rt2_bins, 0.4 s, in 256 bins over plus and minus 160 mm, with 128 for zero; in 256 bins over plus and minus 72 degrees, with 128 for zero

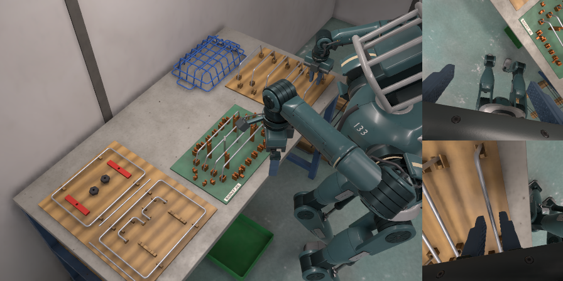R 128 -492 92, 0 0 -100, -82 57 0, 21. L 381 170 429, 0 0 -100, 0 -100 0, 110. Base. Camera 495 849 1290, 4 -64 -77, -100 -3 -3

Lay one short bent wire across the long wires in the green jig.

0 128 128 127 128 128 128 206 128 128 128 128 128 128 0 128 128 128
